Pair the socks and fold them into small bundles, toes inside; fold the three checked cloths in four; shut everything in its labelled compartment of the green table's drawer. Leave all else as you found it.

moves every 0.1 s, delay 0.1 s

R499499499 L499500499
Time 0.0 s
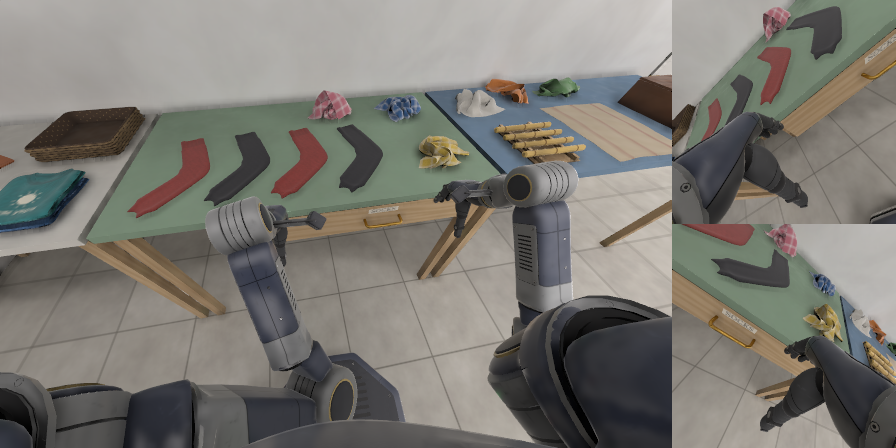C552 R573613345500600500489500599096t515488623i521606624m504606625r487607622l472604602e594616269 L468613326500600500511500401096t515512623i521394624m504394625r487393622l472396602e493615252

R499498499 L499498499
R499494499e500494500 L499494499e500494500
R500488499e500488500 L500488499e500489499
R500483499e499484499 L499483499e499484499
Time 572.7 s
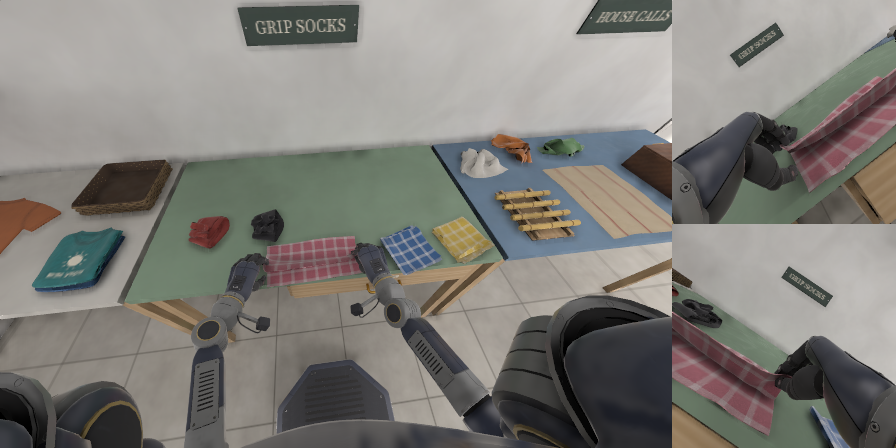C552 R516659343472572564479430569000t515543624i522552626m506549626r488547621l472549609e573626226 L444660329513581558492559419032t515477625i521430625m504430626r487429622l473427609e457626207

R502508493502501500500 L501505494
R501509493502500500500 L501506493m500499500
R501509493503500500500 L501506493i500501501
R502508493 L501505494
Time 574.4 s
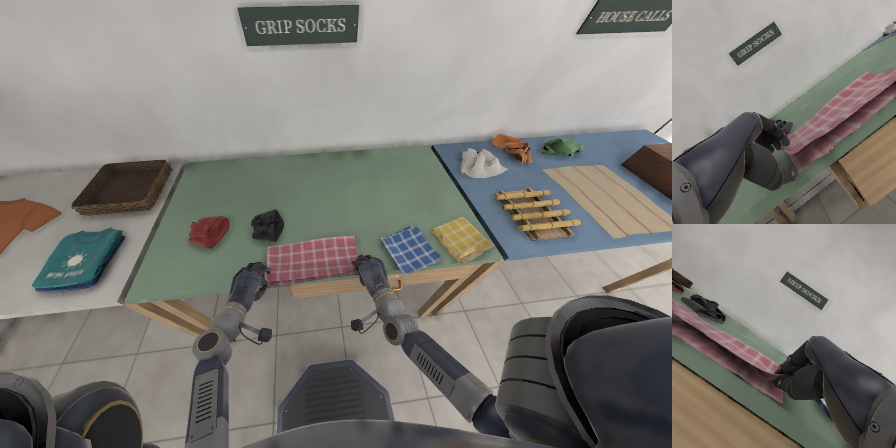C552 R517667338473567569480426564000t515543624i522552626m506549626r488547621l472549609e578624227 L444665325513581558492559419034t515477625i521430625m504426626r487424622l474426609e458625204

Lm500490500r500489499l501497501
Lm500490500r500491499
Lm500491499r500494499l500497500
Ll499495500
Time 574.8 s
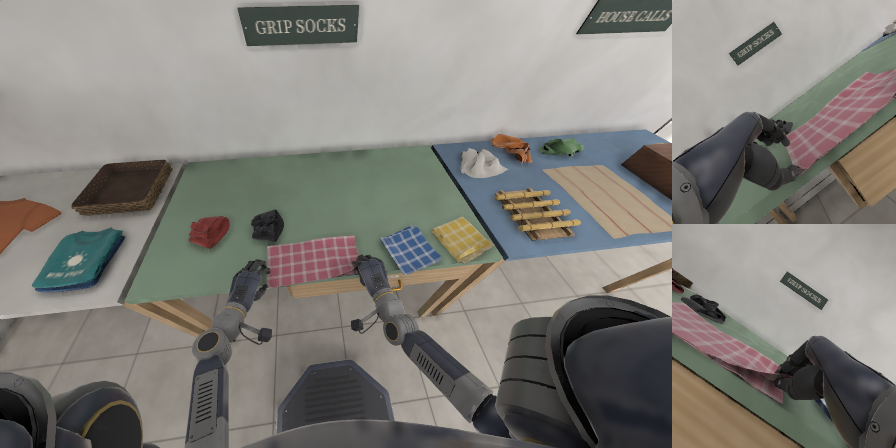C552 R517667338473567569480426564000t515543624i522552626m506549626r488547621l472549609e578624227 L444665325513581558492559419040t515477625i521431625m504413626r488410622l476422610e458625204

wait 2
Ll499496500
hold
Ll499495499
Ll499493498
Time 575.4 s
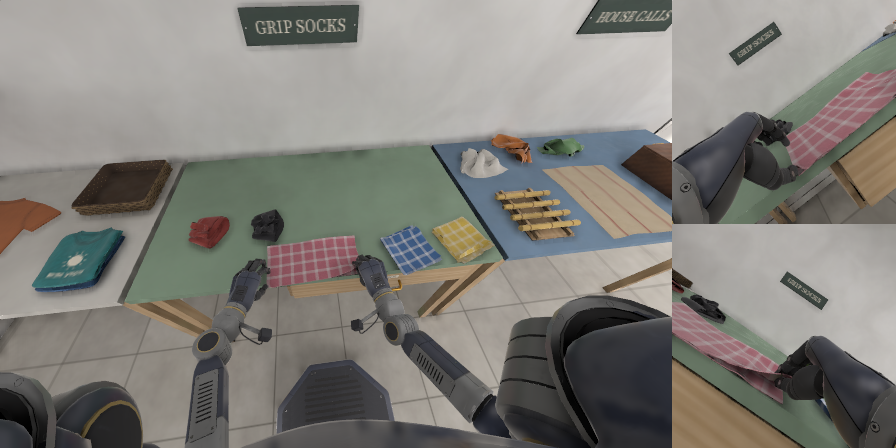C552 R517667338473567569479426564000t515543624i522552626m506549626r488547621l472549609e578624227 L444665325513581558492559419042t515477625i521431625m504409625r488409622l474413610e458625204

R500499500t503529486i497481492m499492496r499502500l500502500 Ll499494498
R500497501t502512494i499494497m499502498r499507500l500506500 L499499498
R499496501t500492499i499509499m499513500r499520502l499515501 L497499498
R499496501t499485500i498514500m500517500r500514500l499517500 L497500498
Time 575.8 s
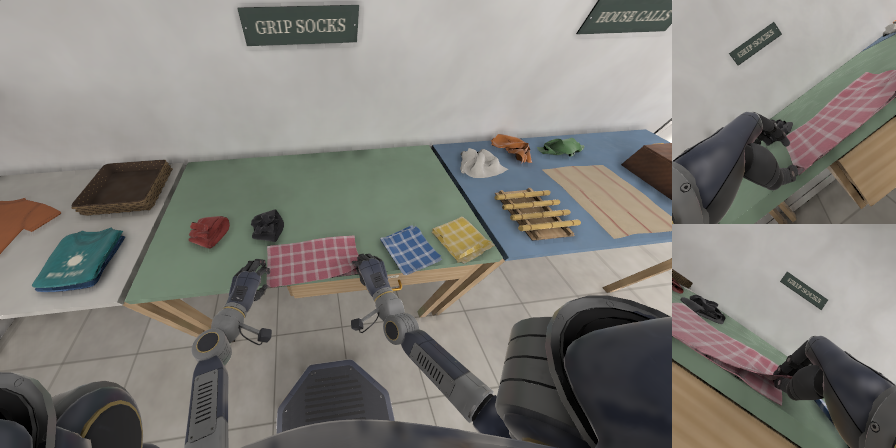C552 R517666338473567569479426564000t515541625i522552626m504551625r487551621l472553609e578624227 L444665324513581558492559419042t515477625i521431625m504409625r488409622l473407608e459624204

R499496501t500484500i499515498m500516500r501508499l500510500 L497500498
R499497501t500489500i499510499m500507500r501505499l501506499 L497500497
R500498501t500497500i500503500r500504500 L497499497
R500498501 L498499498
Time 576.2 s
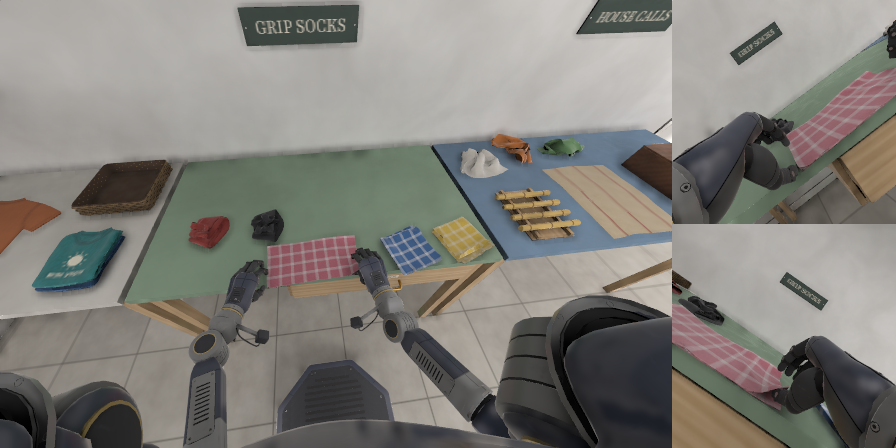C552 R516665339473567569480426564026t515526624i521567625m504567625r488565621l472567609e578625227 L443665324513581557492559419042t515477625i521431625m504409625r488409622l473407608e459624204

R499498501l500501500 L498499498
R499498501 L497500497
R500498501 L497500497
L497499498
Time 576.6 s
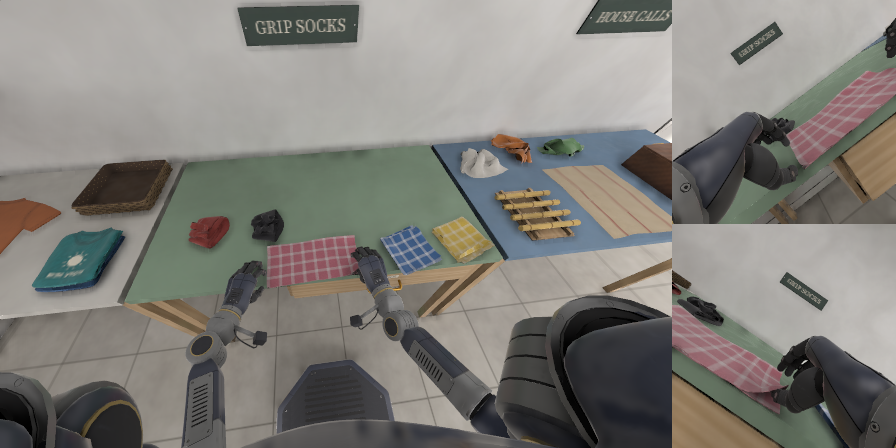C552 R516664340473567569479426564025t515527624i521567626m504567625r487567622l472568609e577625227 L442665323513581558492559419042t515477625i521431625m504409625r488409622l473407608e459624204

R502499501 L497498497
R504500501 L497497497
R507501501 L497495497
R510501501 L497493497
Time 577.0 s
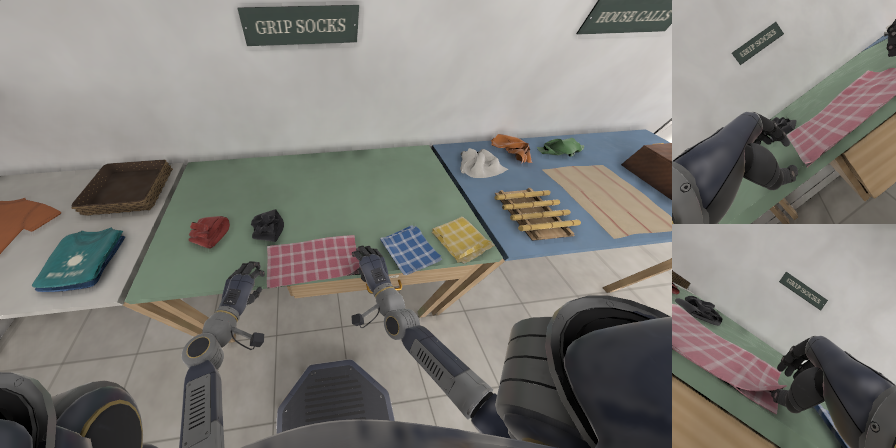C552 R517664341473567569480426564025t515527624i521567626m504567625r487567622l472568609e578625228 L440664322513581558492559419042t515477625i521431625m504409625r488409622l473407608e459624204

R511500500 L498492498
R511499500 L499492499
R511499500 L500490499
R511500499 L501488499
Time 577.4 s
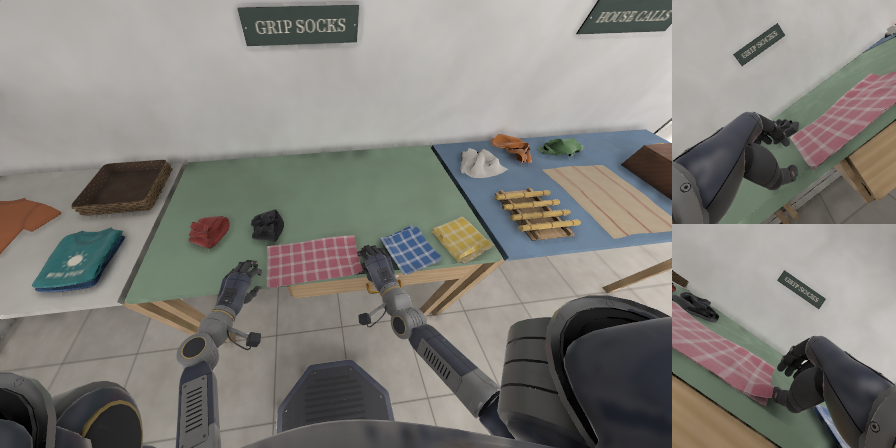C552 R522664341473567569479426564025t515527624i521567626m504567625r487567622l472568609e581624228 L439661322513581558492559419042t515477625i521431625m504409625r488409622l473407608e459624203

R509500499 L502491499
hold
L500499499
hold
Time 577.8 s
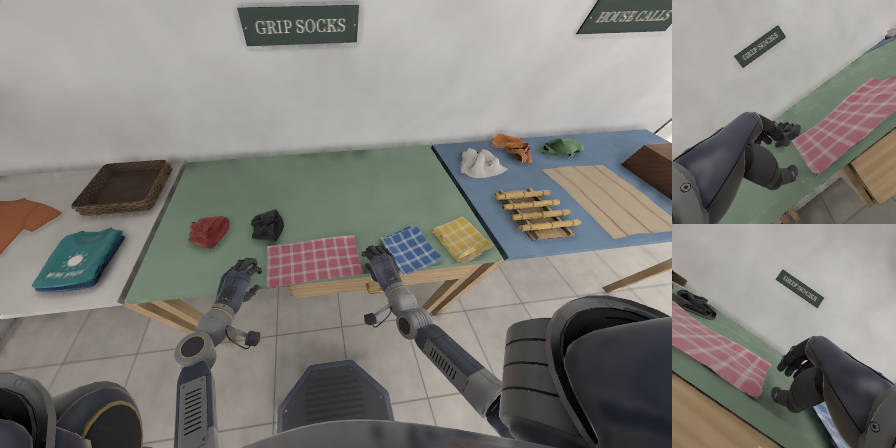C552 R525664341473567569480426564025t515527624i521567626m504567625r487567622l472568609e583622228 L440658321513581557492559419042t515477625i521431625m504409625r488409622l473407608e460623202

hold
L500499500
R500499499t500496500i500504500m500504500r500505500l500505500 Lt500506500i500493500m500515500r500515500l500509502
R501498498t500487500i500513500m500513500r500511500l501511500 L502495503499502500500l499512502
R502497495500500499500t500486500i500514500m500514500r500511500l500514500e503497497 L504491506497505501500
R502496493499501498500r500510500e503496493 L506488510495508502500r500503500l500504500
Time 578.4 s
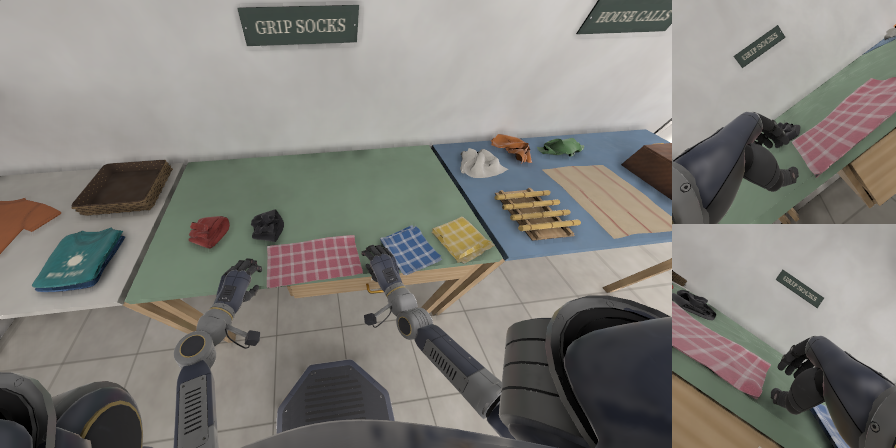C552 R525664341473567569479426564034t515522624i521572626m504572625r487572622l472574609e583622228 L440657322513581557491558419043t515481625i521426625m504420626r488420622l472415610e459624203

R502495492499501498500e501496491 L508487513494510502500l501503499
R502496491499500498500e500496490 L510487514494511502500
R501498490498499498500 L511489514494512503500
R499499489498499498500 L513490515494513504500
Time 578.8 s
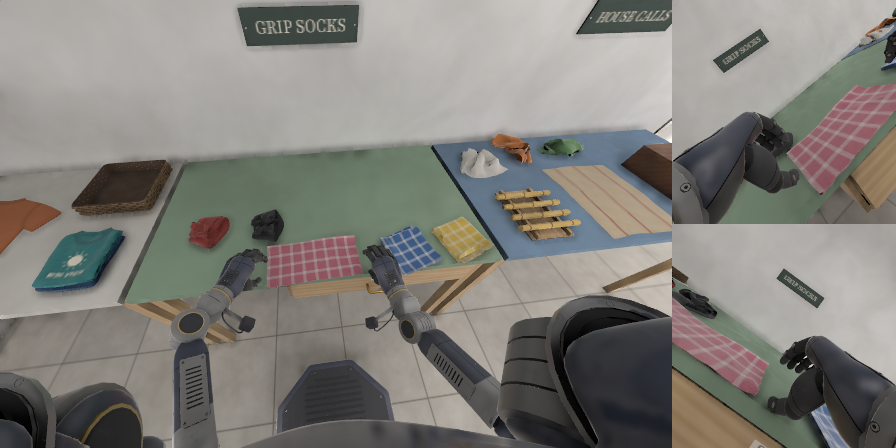C552 R526663338475569568478428565054t515512624i521581626m504581625r487581622l472583609e584620224 L444652327518586548477551417044t515483625i521424625m504424625r488423622l473421609e454628211

R497500489498499499500 L515491516494513505500
R496500489498498499500 L516493516494513505500
R495500490498498499500 L518494516494514504500
R495501493 L519495516495514505500
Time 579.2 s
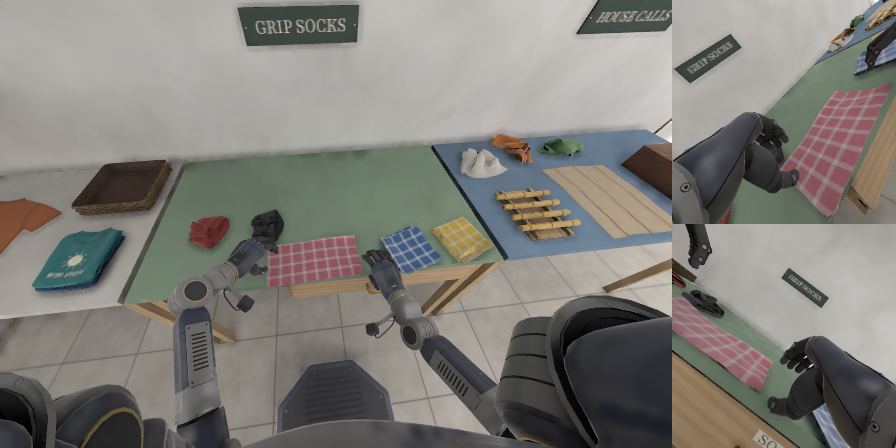C552 R525663333475572565475430567054t515512624i521581626m504581625r487582622l472583609e584619221 L451649334520591535458541419044t515483625i521424625m504424625r488423622l473421609e449633226

R494502496499499500500 L521497517495514505500
R493504500498498500500 L523498517495514505500
R491506503 L526498517495514505500
R490509505500498499500 L528499517496513505500
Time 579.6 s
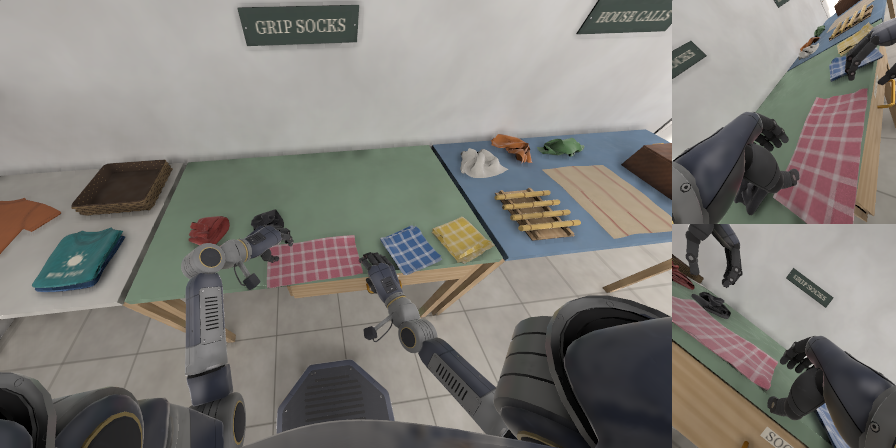C552 R523664331474573563473432568054t515512624i521581626m504581625r487582622l472583609e583619220 L460647341520595523438530428044t515483625i521424625m504424625r488423622l473421609e445634243

R491511505500498499500 L529499517496513505500
R493510504 L528499515495514504500
R495510502499499500500 L526499513496514504500
R497509501 L524499511497511504500
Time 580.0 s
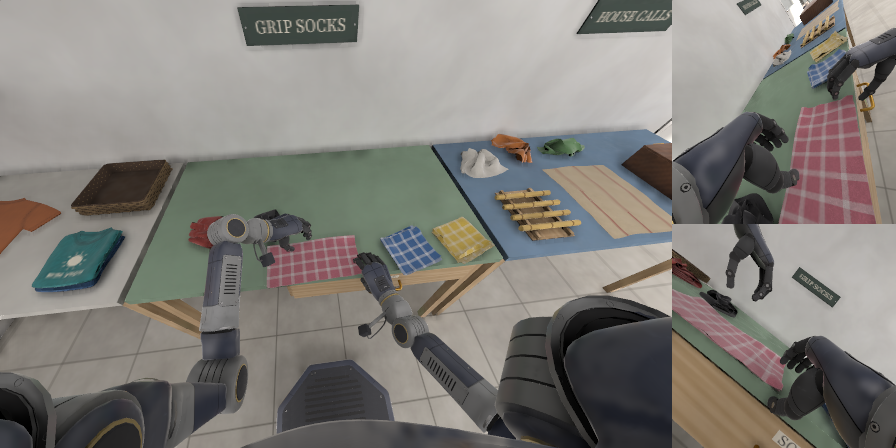C552 R519668333474574562471433568054t515512624i521581626m504581625r487582622l472583609e581622224 L472648348516598512422520441044t515483625i521424625m504424625r488423622l473421609e443631258

R499508500 L522500510498508503500
R500507499 L521501509499508503500
R500506498 L520502508499508503500
R500506499 L518502506499507502500
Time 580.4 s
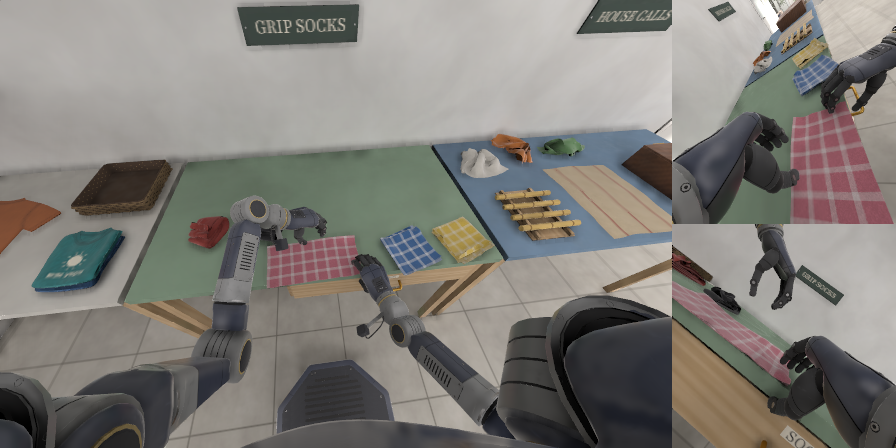C552 R518672334473574561471433568054t515512624i521581626m504581625r487582622l472583609e581623226 L482648353512599506413513452044t515483625i521424625m504424625r488423622l473421609e443627269

R500506499 L517503505499507502500
R500505499 L513503504500506502500
R499503499 L509502502500504501500
R499501499
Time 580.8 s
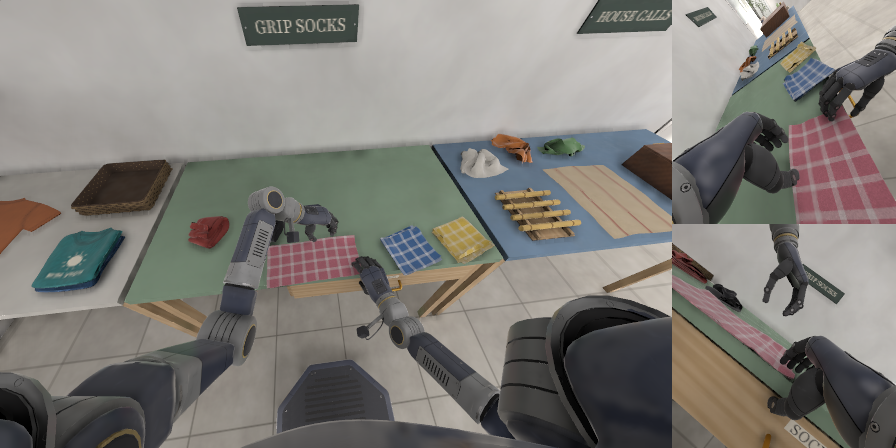C552 R518675334473574561471433568054t515512624i521581626m504581625r487582622l472583609e582623227 L490650355508600503408509462044t515483625i521424625m504424625r488423622l473421609e445624276

L500499499500501500500
hold
hold
Rm500499500
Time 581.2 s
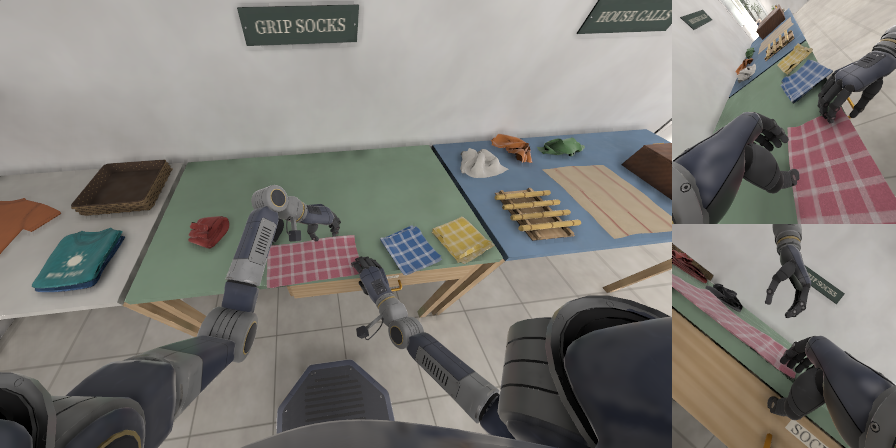C552 R518675334473574561471433568054t515512624i521582626m504582625r487582622l472583609e582623228 L491650356508600503407509464044t515483625i521424625m504424625r488423622l473421609e445623277

hold
R501500498501500500500 L502501500
R504501497503500501500 L507502502500501501500
R507502496505500502500 L511502503500503501500
R508502496505499502500m500498500 L512501503500504501500
R508502496505499502500 L511502502500503501500
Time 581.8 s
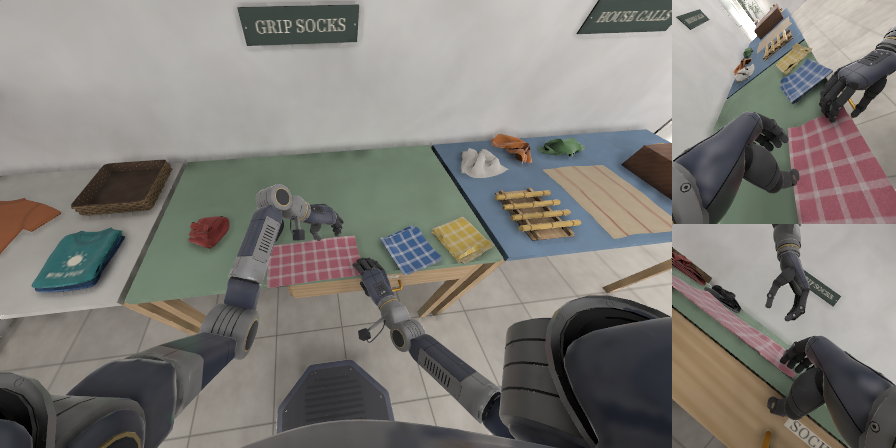C552 R520676333472571564472430565055t515512624i521582626m504582625r487582622l472583609e584622229 L493651357507600502406508466044t515483625i521424625m504424625r488423622l473421609e446622279

R507501496505500502500i500499500 L511502502500503501500
R506501495504500502500e507498506 L511502503500503501500
R506502495504500502500 L511502503500503501500
R507502496505500503500 L510502502500503501500
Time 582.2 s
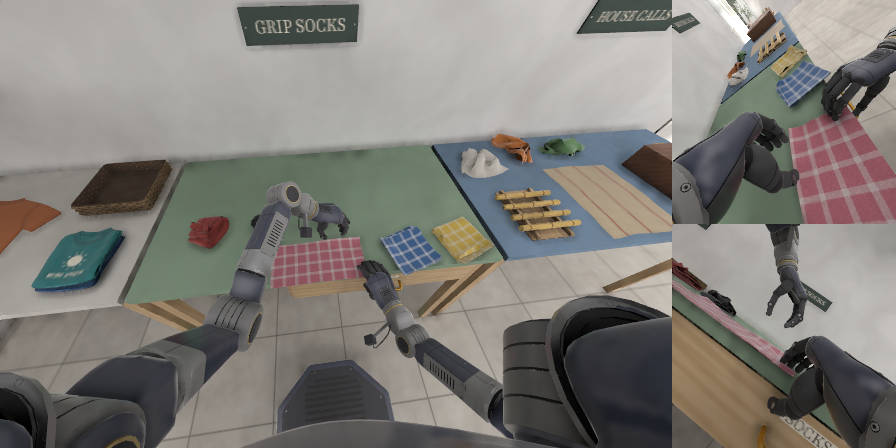C552 R523676332469566569473425560054t515512624i521582626m504582625r487582622l472583609e587621231 L498652358506600502405506470044t515483625i521424625m504424625r488423622l473421609e448620282

R507502496505499502500 L511502502500503501500
R507502496505499502500 L511501503500503501500
R507502496505500502500 L511502503499503501500
R505501496504500502500 L508501502
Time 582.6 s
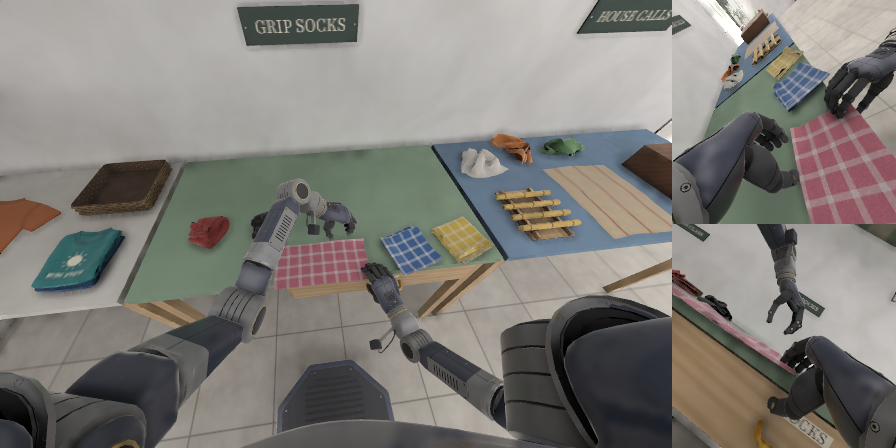C552 R526677330466559573476419554055t515512624i521582626m504582625r487582622l472583609e589621233 L503653360504600501403504475044t515483625i521424625m504424625r488423622l473421609e450617285

Rm500497499 L503500500
R500500499
hold
Rm500498500
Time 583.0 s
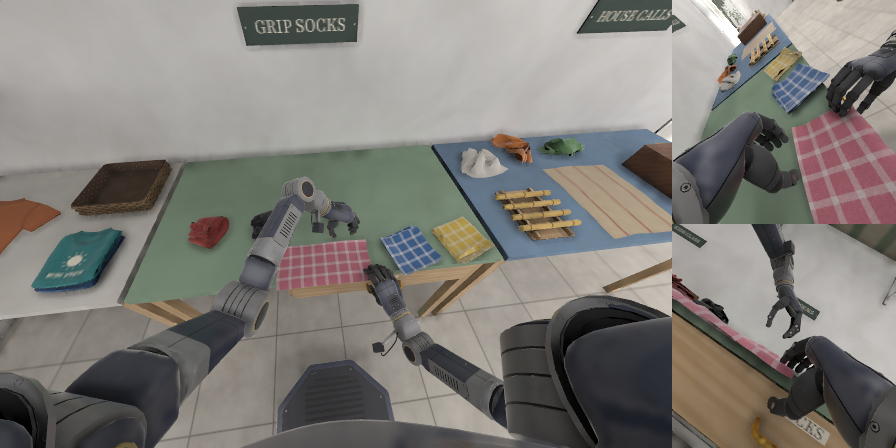C552 R527677329465556576477417551054t515512624i521582626m504581625r487582622l472583609e589621234 L505654360503600500403503476044t515483625i521424625m504424625r488423622l473421609e451616287

hold
Rt500504500i500496500m500495500r500496500l500496500 L501500499t500499500r500502500l500502500
R499499500501500500500t500512500i500488500m500488500r500488500l500488500 L507504498501501500500t500494499i500503500m500502500
R498499501t500512500i500488500m500488500r500488500l500488500 L514507497t500498500r500502500
R498500501501500501500t500511500i500487500m500495500r500488500l500488500 L517508497500501500500t500494499i500503499
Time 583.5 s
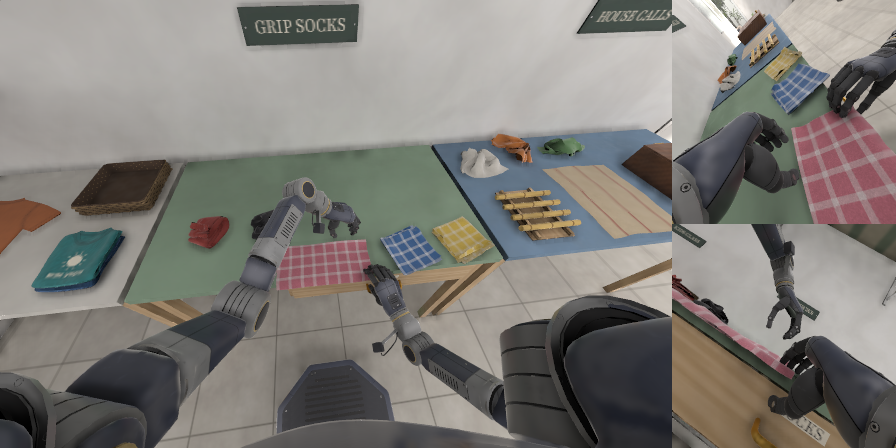C552 R527677330465555576477416550047t515516624i521579626m504579626r487577622l472578609e589621234 L507654360503600501403503477042t515481624i521424625m504424625r488425622l473423609e452616287

R499501501501500501500t500503500i500497499r500497500l500497500 L517508497500501500500t500501500i501500500
R499501501502500500500t501505499i500493499m500495499r500498499l500498500 L515508497500502500500
R498501501502500500500t501505499i500492498m500494499r500498499l500499500 L513508497
R498500501501500501500r500499500 L512507498
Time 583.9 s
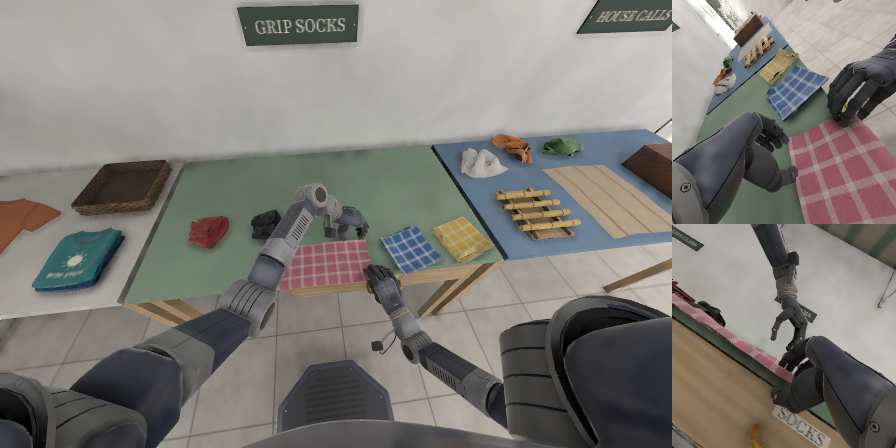C552 R527676331465552578478415547033t515526624i521574626m504574626r487568622l472569609e588622235 L514658359503600500402503479038t515479624i521426625m504426625r488425622l473423609e455615288

R498500500501500501500t500503499i500493499l501498500 L510507498500501500500
R499499500498500499500t500504499i500493499m500496499r500499500 L509506498
R498498500495500497500t500504499i500493499m500496499l500498500 L508505498
R498497500494500497500t499499501i500501500m500496500r500497500l500499500 L507505498
